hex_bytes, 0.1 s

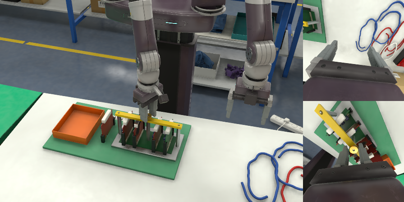R -9 781 906, 0 100 1, -72 1 -70, 32. L 293 688 796, 0 100 0, 96 0 -30, 94. Base. Camera 1678, 0 62 78, 100 0 0

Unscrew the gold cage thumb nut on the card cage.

8058057FF800800800D91800800800800800800000800800800
